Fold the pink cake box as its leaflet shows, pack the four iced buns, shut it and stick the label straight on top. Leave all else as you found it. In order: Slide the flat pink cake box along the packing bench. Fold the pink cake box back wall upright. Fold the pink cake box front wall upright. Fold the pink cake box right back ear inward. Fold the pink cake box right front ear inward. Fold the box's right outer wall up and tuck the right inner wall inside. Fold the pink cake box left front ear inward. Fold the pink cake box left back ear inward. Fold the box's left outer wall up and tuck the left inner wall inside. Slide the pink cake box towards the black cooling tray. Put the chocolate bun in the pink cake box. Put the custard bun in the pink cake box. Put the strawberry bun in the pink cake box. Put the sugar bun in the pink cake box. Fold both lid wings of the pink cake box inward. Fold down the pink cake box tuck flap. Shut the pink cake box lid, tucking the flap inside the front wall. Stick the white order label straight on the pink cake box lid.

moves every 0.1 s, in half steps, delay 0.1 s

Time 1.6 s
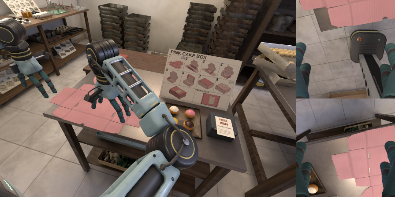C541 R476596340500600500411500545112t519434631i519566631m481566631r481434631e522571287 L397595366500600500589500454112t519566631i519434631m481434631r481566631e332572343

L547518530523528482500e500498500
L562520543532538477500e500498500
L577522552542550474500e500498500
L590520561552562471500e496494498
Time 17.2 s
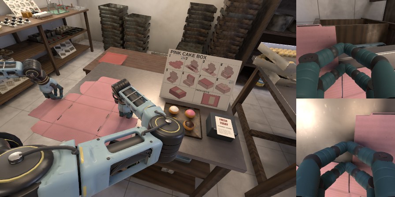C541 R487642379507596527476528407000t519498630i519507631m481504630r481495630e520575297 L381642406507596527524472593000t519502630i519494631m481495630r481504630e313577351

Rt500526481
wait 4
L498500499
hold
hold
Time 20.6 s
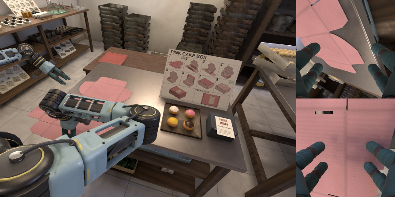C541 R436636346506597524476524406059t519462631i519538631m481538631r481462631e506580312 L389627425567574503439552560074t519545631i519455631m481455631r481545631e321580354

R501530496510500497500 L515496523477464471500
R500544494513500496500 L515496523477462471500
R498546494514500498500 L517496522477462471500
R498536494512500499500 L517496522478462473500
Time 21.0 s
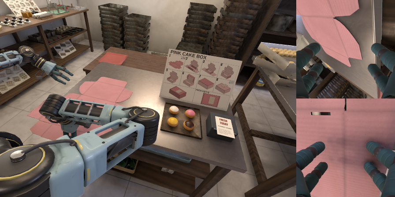C541 R436640345508596528476529407059t519462631i519538631m481538631r481462631e506582311 L391626429575566507438566543074t519545631i519455631m481455631r481545631e322582354

L516496520478462473500
L514498519476462474500
Ri500501500 L514500519475462472500
R501500498500500500500 L515504516477464471500
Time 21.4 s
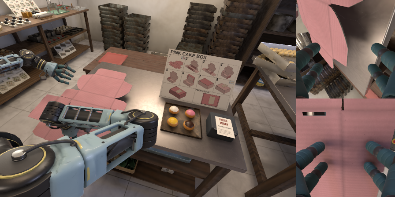C541 R436644345508594532477533408059t519462631i519537631m481538631r481462631e506584311 L394626433582555516443580518074t519545631i519455631m481455631r481545631e322586353

L519510515480466475500
Ri500502500 L528530509484476482500
L536544502
L548542492
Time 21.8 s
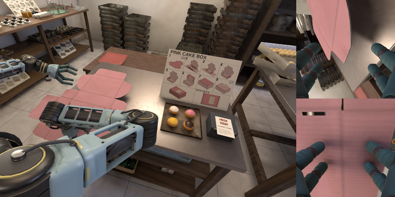C541 R436644345508595531477532408059t519462631i519537631m481538631r481462631e506584311 L397629435585547523451587502074t519545631i519455631m481455631r481545631e324590352

L559526487
L563510482
L567502480
L569500478
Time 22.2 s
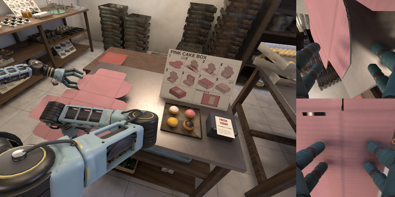C541 R436644345508595531477532408060t519462631i519538631m481538631r481462631e506584311 L405633434585547523451587501074t519545631i519455631m481455631r481545631e328591352

L567498480
L548498486
L528496490
hold
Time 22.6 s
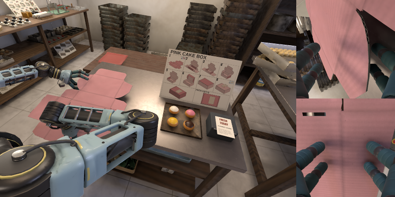C541 R436644345508595531477532408060t519462631i519538631m481538631r481462631e506584311 L414633432585547524451587502074t519545631i519455631m481455631r481545631e331592352

hold
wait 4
R502502499
hold
Ri500501501
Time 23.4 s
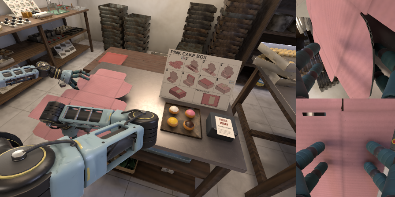C541 R436644345508595531477532408060t519462631i519538631m481538631r481462631e506584311 L415632431585547523451587502074t519545631i519455631m481455631r481545631e331592353

hold
hold
R503468510506500498500
R507440525510500497500
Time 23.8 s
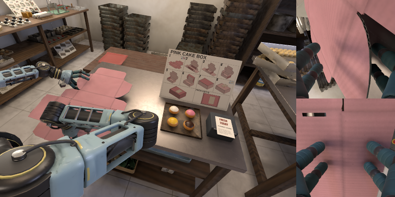C541 R436644345508595531477532408060t519462631i519539632m481538631r481462631e506584310 L415632431585547523451587502074t519545631i519455631m481455631r481545631e331592353

R514428556510500497500
R522436583508500498500i500499499e503456516
R527454609
R530472618
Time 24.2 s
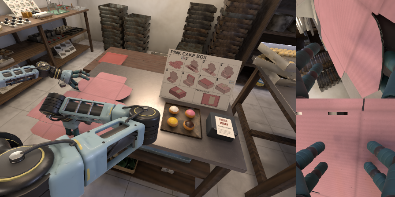C541 R438636352509593535477536410061t519462631i519539632m481538631r481462631e506580312 L415632431585547523451587502074t519545631i519455631m481455631r481546631e331592353

R526498603
R520522575 L501496496502500501500
R513540546 L500482487514506504500
R509546522 L500464479527514507500
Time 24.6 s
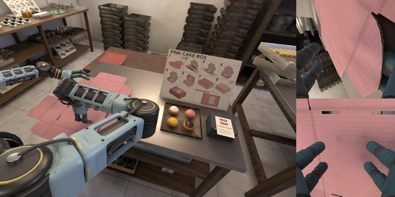C541 R442635370510593535477536410060t519462631i519538631m481538631r481462631e505577315 L415632431585547524451587502074t519545631i519455631m481455631r481546631e330592352

R505538509 L499450469538520510500
L498446463543524512500r500500501
L498448459545526512500
L496452459546526514500
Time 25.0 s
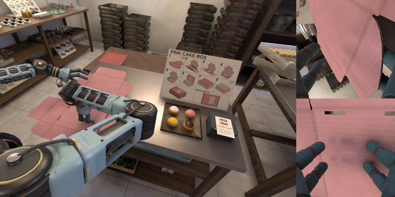C541 R443638371509593535477537410058t519462631i519537630m481536630r481462631e504578314 L415626428585547525448583520075t519546631i519455631m481455631r481546631e325591352

Ri500502501m500503501 L495454456543528512500
Ri500503502m500504501 L495456454543528512500r500498500
Rm500505502 L491462455541532511500
Ri500504502 L487468456538536508500
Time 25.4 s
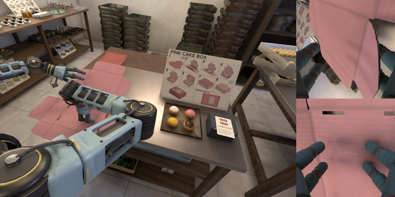C541 R443638371509594534477535409058t519462631i519536630m481535630r481462631e504578315 L414619421585547524448572546075t519546631i519455631m481455631r481547632e318588350

Ri500504502 L486474458533540507500r500497499
Rm500506502 L484476459533542507500
Ri500505502 L483478457533544505500r500496500
Rm500507501 L481478458533544505500
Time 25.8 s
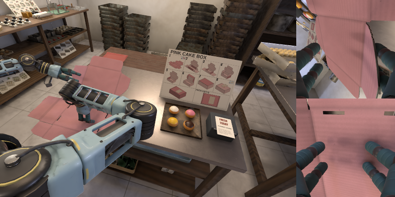C541 R443638371509594534477535409058t519462631i519537631m481536631r481462631e504578315 L411615414587547515458557570075t519546631i519455631m481455631r481548631e314587347

L481482456532544503500t500499499r500495500
Ri500505501m500507501 L479484458532544503500r500494500
L479488456532544501500r500493500
Ri500505501m500508501 L479488456534544501500t500499500r500493501
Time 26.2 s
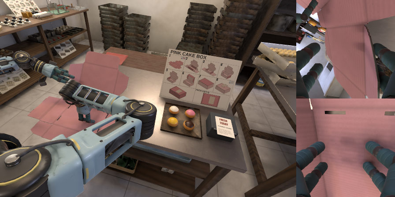C541 R443638371509594534477535409059t519462631i519537631m481536631r481462631e504578315 L408612408588547504472544585074t519546631i519455631m481455631r481548630e312587346

Ri500505501 L479492456533544499500r500492501
Rm500508500 L478494459532542497500
Ri500505501 L478496459532542497500t500500501r500493501
L478498459532542497500
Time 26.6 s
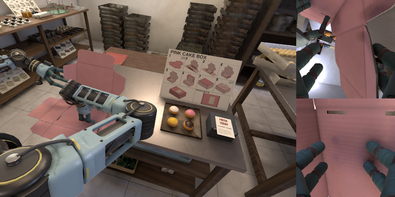C541 R443638372509593534477536409059t519462631i519538631m481537632r481462631e504579315 L405611401588547493493528596074t519545630i519455631m481455631r481546631e310587345

Rm500508500 L477502457534542496500
L477506457537542498500r500494501
L479508458539538499500
L480510460540534501500
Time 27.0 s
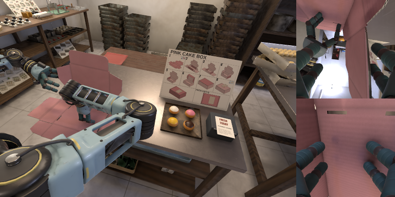C541 R443638372509593535477536409060t519462631i519538631m481537631r481462631e504579315 L401611395586547483514510598074t519545631i519455631m481455631r481544631e308588343

L483516461542532502500r500496500
Rm500509500 L483520463544530502500r500497500
L484524465544530502500
L483528470542528502500r500498500
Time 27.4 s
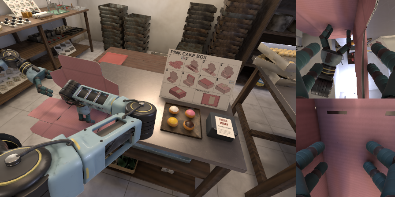C541 R443638372509593535477536409060t519462631i519538631m481537631r481462631e504579315 L398613389583552479531488594074t519545631i519455631m481455631r481543632e305587340

Ri500505500 L488522479532520501500
Lr500499500
Rm500509499
Lr500499500
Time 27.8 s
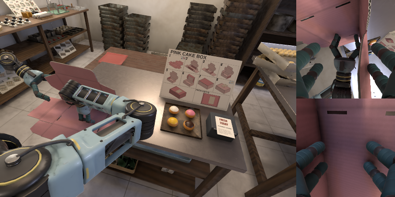C541 R443638372509593535477536410060t519462631i519538631m481538631r481462631e504579315 L395616385580556480542471586074t519545631i519455631m481455631r481544631e302587338

L501502498501502502500
Rm500509500
L501500498
L502498499498498501500r500498500
Ri500505501 L506492507487492500500
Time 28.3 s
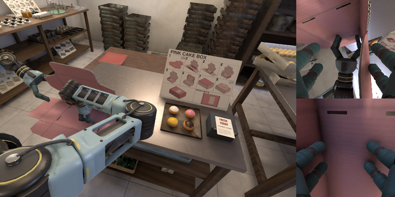C541 R443638372509593535477536410060t519462631i519538631m481538630r481462631e504579315 L395617385580557480543471586074t519545631i519455631m481455631r481545631e302587338

L510486514477486498500
Ri500504502 L514482519466482499500
L517478522464478498500
Rm500510501 L518480526464478498500
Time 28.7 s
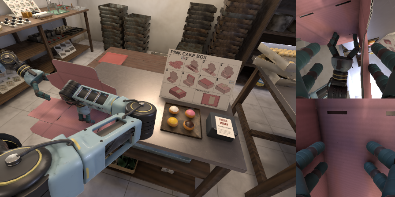C541 R443638372509593535477536410060t519462631i519538631m481538631r481462631e504579315 L396615387581554479536481591074t519545631i519455631m481455631r481545631e304587340

Rm500509501 L518484534468480499500r500499500
Ri500505501 L521494552477486498500
L523506572487492500500
L525520586
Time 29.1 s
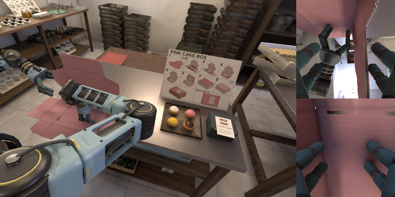C541 R443638372509593535477536410060t519462631i519538631m481538631r481462631e504579315 L399613392584550478528495596074t519545631i519455631m481455631r481545631e307588342

L526532590
L525546586
R505510496 L523556581
R522484491498500501500 L522566575
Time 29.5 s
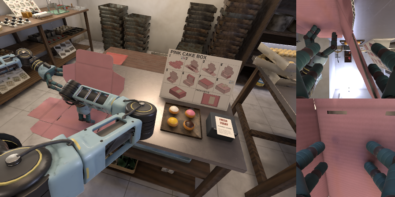C541 R443638372509593535477536409060t519462631i519538631m481539631r481462631e504579315 L402616405584549478527498596074t519545631i519455631m481455631r481545631e320589350

R546458487492500502500m500508500 L519570565
R583456478485500504500 L515554544
R614466471477500507500i500498499m500497500 Lr500501500
R636488467469500509500i500496499m500493500
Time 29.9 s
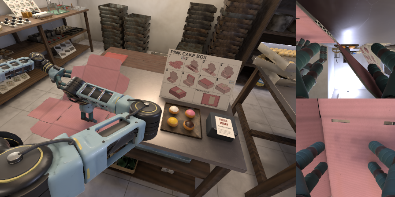C541 R448635371508595531477532408064t519462631i519542632m481546631r481462631e508576312 L405626416585548477527498596074t519545631i519455631m481455631r481545631e336588356

R646500466465500510500
R649506467465500508500
R647512468465500508500
R626522474471500506500
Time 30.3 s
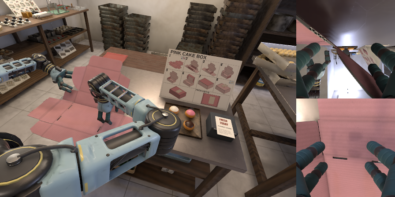C541 R469634366504599515476516404060t519462631i519539631m481539631r481462631e519573300 L406628417584549478526497596074t519545631i519455631m481455631r481545631e338588356

R598536478477500507500 L498496494
R560548485e505506488 L494478481
R533554491 L491460467
R513542494 L485446450
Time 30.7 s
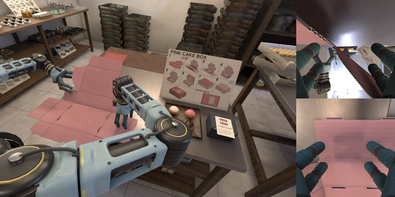C541 R487639362499600501476501403060t519462631i519538631m481539631r481462631e522573294 L406627416584550479526497596074t519545631i519455631m481455631r481546631e334588355

R503524497499500498500 L483442440
Rm500499500 L482446432
L484452430
L485458427
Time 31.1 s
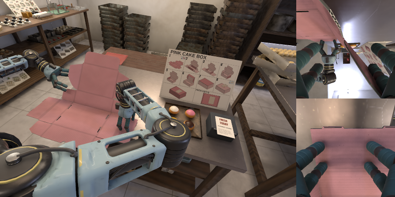C541 R488642362500600500476500403060t519462631i519538631m481539631r481462631e522573294 L403618408584550479526497597074t519545631i519455631m481455631r481546631e321589350

Rm500499500 L482464424
L481470420r500499500
Rt500500501 L482476424
L487486441r500498500
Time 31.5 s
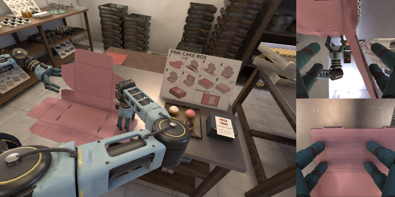C541 R488642362500600500476500403060t519462631i519538631m481539631r481462631e522574294 L400613398584550480525497597074t519545631i519455631m481455631r481547631e312588345

Rm500498500
Lr500497500
hold
Ri500499500
